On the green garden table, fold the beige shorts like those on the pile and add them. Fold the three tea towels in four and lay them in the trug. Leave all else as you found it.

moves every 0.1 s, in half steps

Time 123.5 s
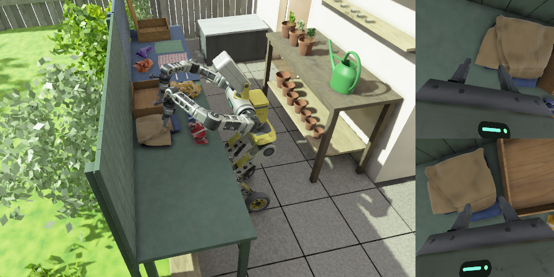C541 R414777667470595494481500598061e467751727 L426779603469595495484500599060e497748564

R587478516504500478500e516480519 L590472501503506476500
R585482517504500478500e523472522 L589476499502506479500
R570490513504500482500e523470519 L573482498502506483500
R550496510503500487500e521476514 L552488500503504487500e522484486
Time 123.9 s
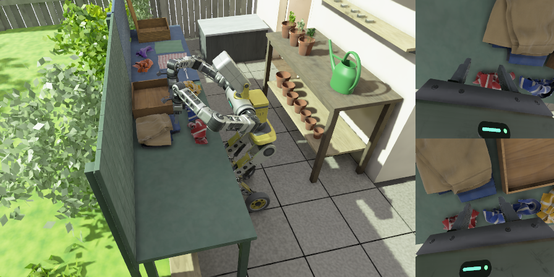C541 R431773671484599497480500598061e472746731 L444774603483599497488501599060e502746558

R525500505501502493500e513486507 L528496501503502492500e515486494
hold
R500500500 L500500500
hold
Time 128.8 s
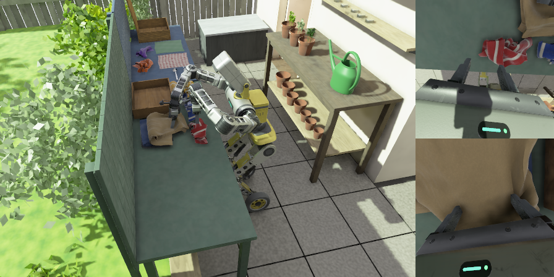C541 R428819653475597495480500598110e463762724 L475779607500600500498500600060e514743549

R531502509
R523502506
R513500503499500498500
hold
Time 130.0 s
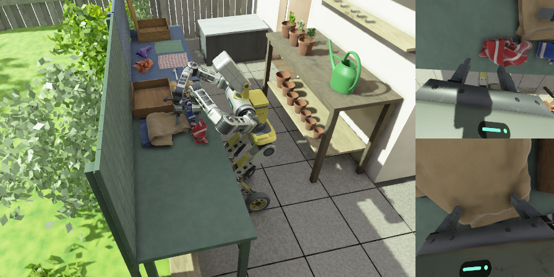C541 R437812656481598496481500598110e465758727 L475779607500600500498500600060e514743549

R539436518503500489500
R541436519502500490500
R542436521502500490500
R540436525503500489500
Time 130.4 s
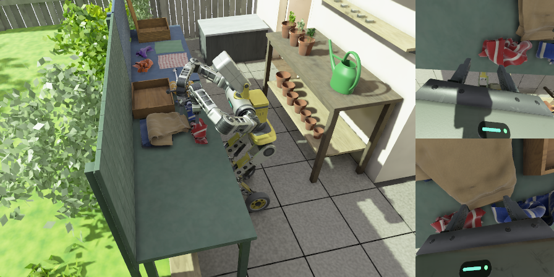C541 R445798660488599498481500598080e468752731 L475778607500600500498500600060e514743549

R539438527503500487500
R537440528501500488500
R539440532502500490500e523474518
R537442533503500489500
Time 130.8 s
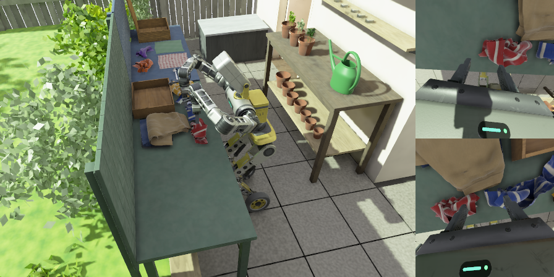C541 R454784667496600499481500598080e472748735 L475779607500600500498500600060e514743549

R530454527503502492500
R522468520501502493500
R512484510
R502494504
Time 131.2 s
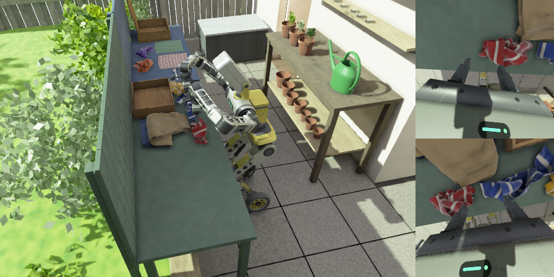C541 R458778670500600500482500598080e475745737 L475778607500600500498500600060e514743549

hold
R500500500
R496502497501500502530
R482502491500498504500
R464502483499498507500
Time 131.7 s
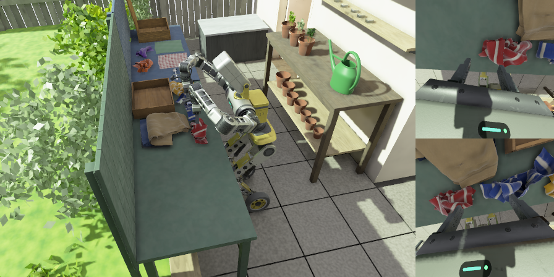C541 R456778670499600500481500598110e475745736 L475778607500600500498500600060e514743549

R440504470497500513500
R423506463498500517500e485496463
R415506461497500520500e486496460
R412504460495500521500e485500458
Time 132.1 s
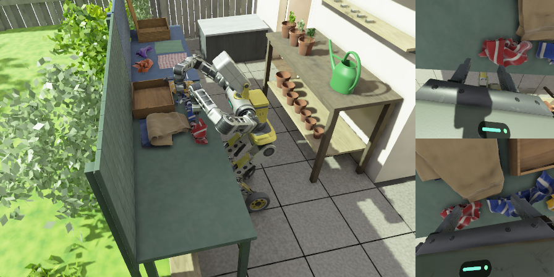C541 R441779663488599498481499598110e471745729 L475778607500600500498500600060e514743549

R412504460497498520500
R416504460497498520500
R432504468497500515500
R451502478497500513500
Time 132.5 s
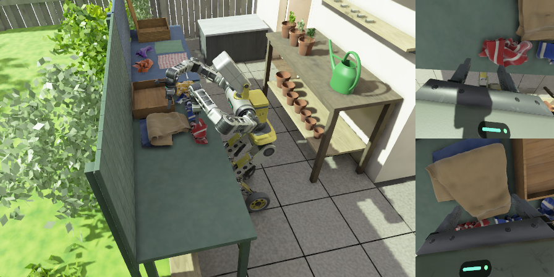C541 R424780655476597496480499598110e468746719 L475779607500600500498500600060e514743549

R473500487
R491500496
hold
hold
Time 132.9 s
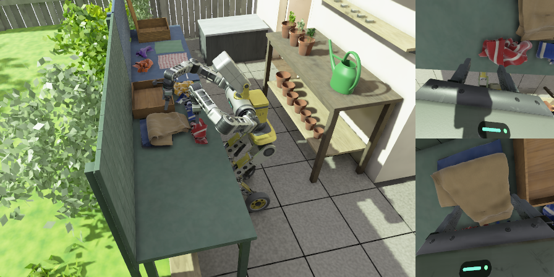C541 R420780653473596495480499598110e468746717 L475778607500600500498500600060e514743549

hold
R491506496498500501500
R479516490
R468528485499500503500
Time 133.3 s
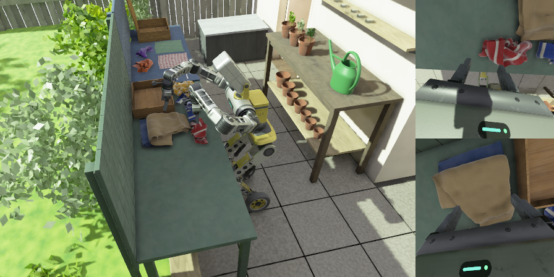C541 R418782652472596495480500598110e467747716 L475778607500600500498500600060e514743549

R461538482
R460542480499500503500
R460544480500500504500
R463546481498500505500
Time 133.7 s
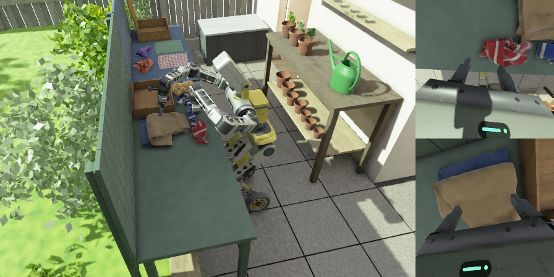C541 R410791648470595495480500598110e464752711 L475778607500600500498500600060e514743549

R465548484
R468552485497500504500
R472554485498502505500
R476554488
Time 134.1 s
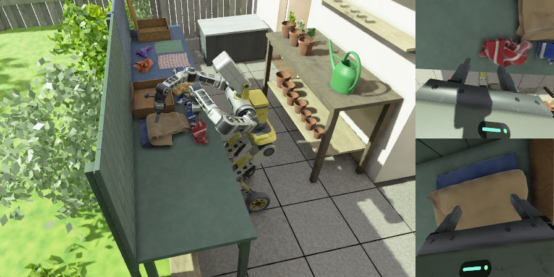C541 R403802645468594493481500598110e462758707 L475778607500600500498500600060e514743549

R479556490499500503500
R482558491
R486558491
R490548494
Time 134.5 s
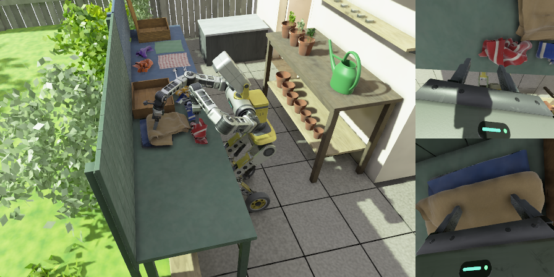C541 R399814643467594493481500598110e460764704 L475778607500600500498500600060e514743549

R495534498
R493518499499500503500
R488508499
R481506498500500504500
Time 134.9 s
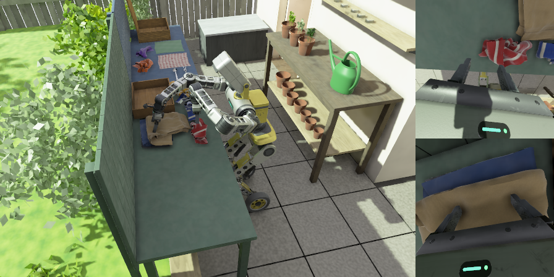C541 R397818642465593493481501598110e460767704 L475778607500600500498500600060e514743549

R475504495500500504500
R473504496498500505500
R473504496499500507500
R471502497499500507500
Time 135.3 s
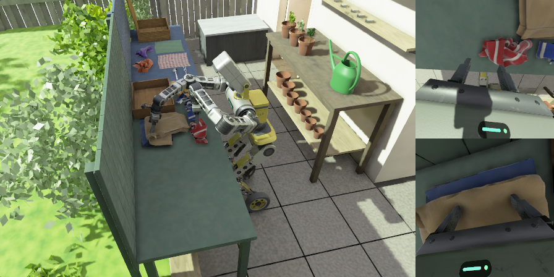C541 R392818641461592492481501598110e460768701 L475778607500600500498500600060e514743549

R470502495499500507500
R472502494499500507500
R473502496499500507500
R471500497499500507500
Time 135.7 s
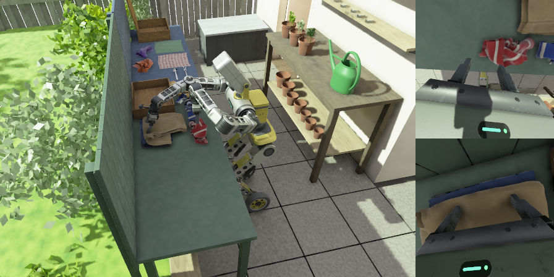C541 R387818640457590491481500598110e460769697 L475778607500600500498500600060e514743549

R471500497498500505500
R476502497498500505500
R484502495
R490502498
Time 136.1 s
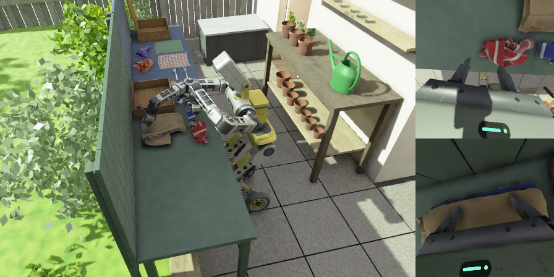C541 R382818639454588491481501598110e460771693 L475778607500600500498500600060e514743549

hold
hold
hold
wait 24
R499482498 L491500500499498503500
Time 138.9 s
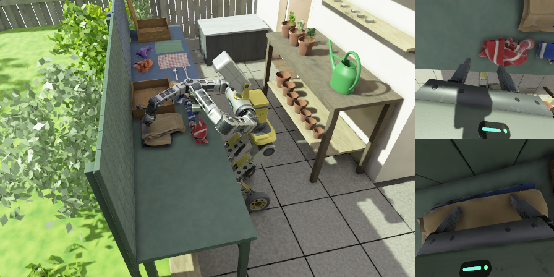C541 R382818639454588490481501598110e460771693 L475778607500600500498500600060e514743549

R500462500500500500490 L479498499498496505500
R501440502500500500490 L466498500500494509500
R505426504501500497490 L452500498499492512500
R515420512503500492460 L445502497500492513500
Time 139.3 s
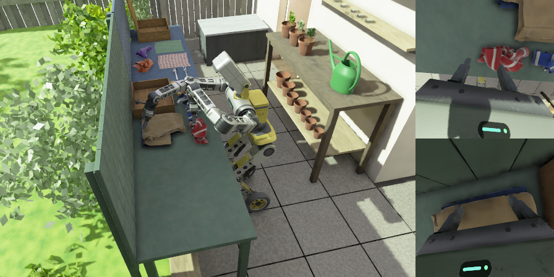C541 R382807639455589491481501598092e461766691 L468778606494600499494500600060e512743550

R528426524502500490500 L442500496499492512500
R536436535502500490500 L444500495497494513500
R543444545502502490500 L446502496497494513500
R550452549503502492500 L450502494498494510500e490498512
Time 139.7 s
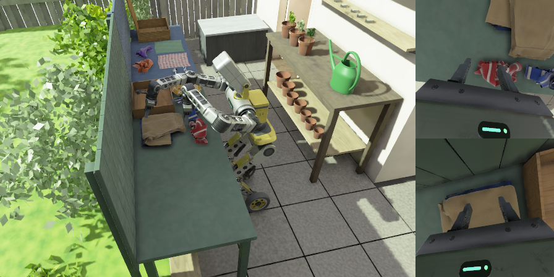C541 R389792646461592492481501598060e462757699 L456778605485599498489501599060e508744553

R553458551503500492500 L453502495500494509500e490496512
R556466557503500492500 L455502496500496509500
R557472558503500492500e518474574 L457504495499496507500
R557478558503500492500 L459504494497496508500
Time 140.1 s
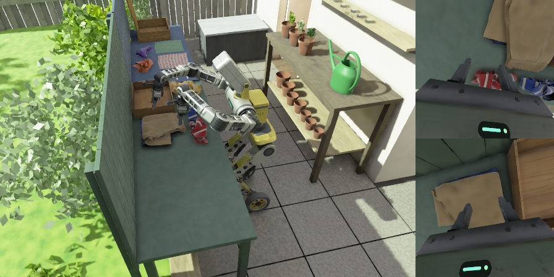C541 R401784658466594494481500598060e465751715 L446779604480598497485500599060e506744556

R560482559501500493500 L461502493497496508500
R560486559501500493500 L461502495499496507500
R557490558501500493500 L464504496499496507500
R547494548501500493500 L471504497501496506500
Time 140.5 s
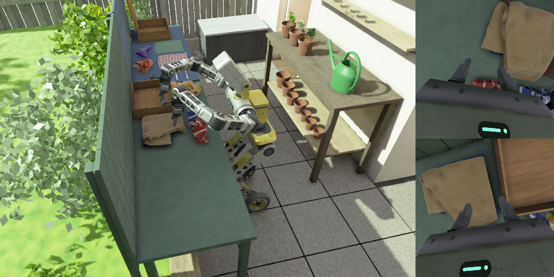C541 R414781671470595494481500598060e470749731 L438780603475597495482501598060e503745559

R535498534 L480502497500498504500
R517500516 L490502498
R505500506 L496500500
R500500500
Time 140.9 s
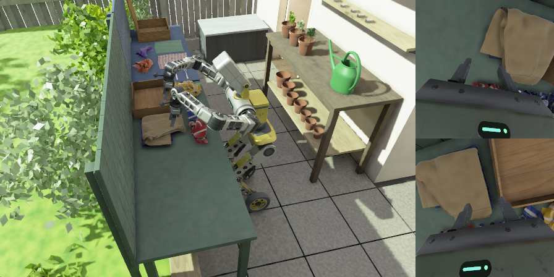C541 R419780676472596494481500598060e472750736 L435780603473596494481500598060e502745559

hold
hold
R489506497500500500486 L487506502501500502490
R476512492501500502500 L473512505502502504500
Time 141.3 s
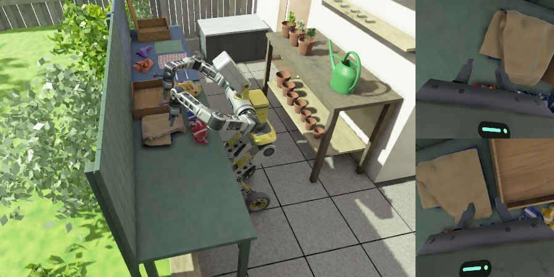C541 R417781675472596495481500598046e472750735 L433781603472596495481500598050e502745560

R463518490500500504500 L458520510503502505500e483508515
R455522487499500507500 L448524513504502507500e480510522
R452528486499500507500 L444530513504504507500
R452534484502500508500 L443534511504504507500
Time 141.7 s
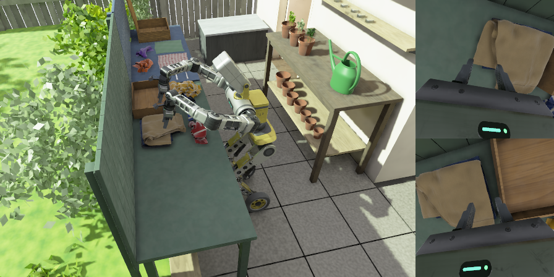C541 R408786672468594495481499598046e469752731 L422787606468595498484496599050e497748564

R454536485502500508500 L446536512505504509500
R458538488500500509500 L450538512505504509500
R459542490500500509500 L452542511505504509500
R461544491500500509500 L453544509505504509500
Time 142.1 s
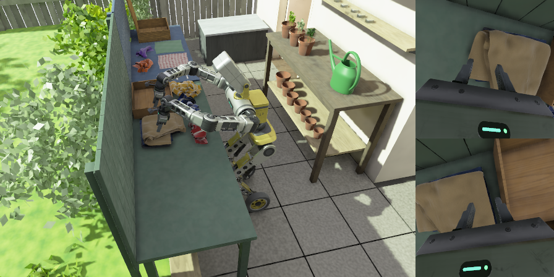C541 R398795670462592495481497598046e466756727 L411795608462592502487492599050e492754568

R463548490499500507500 L456546507506504508500
R466552491499500507500 L460550505505504509500
R470554495499500507500 L465554502504504507500e489526505
R478556496 L470556502503502505500
